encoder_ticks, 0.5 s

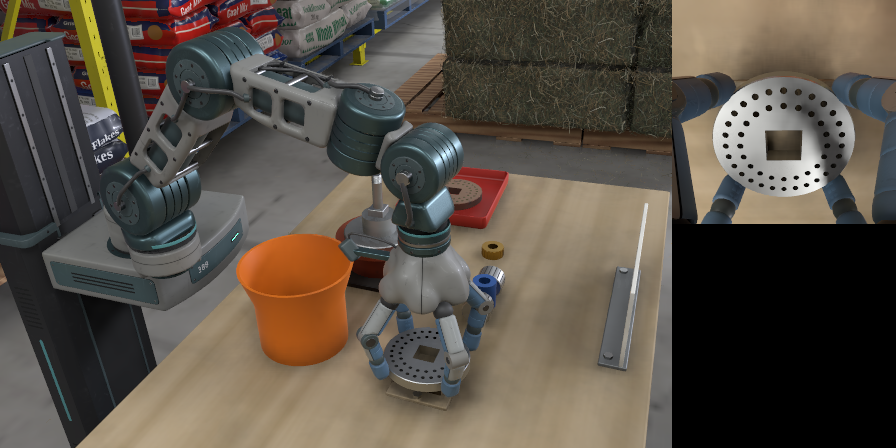R joints 42 -31 35 76 0 69 -53, 636 -197 46, 0 0 -100, 74 67 0, 103, tips 0 -61 157, 61 0 158, 0 61 157, -61 0 157. Torso joints 551. Base. Camera 826 -833 605, -37 79 -48, 92 38 -8
2521,1700,2444,2918,2045,2829,1445,103,0,-61,157,61,0,158,0,61,157,-61,0,157,551,0,0,2048

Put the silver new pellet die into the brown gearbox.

2513,1709,2419,2897,2045,2874,1445,86,0,-28,150,9,0,142,0,10,141,-10,0,142,552,0,0,2048
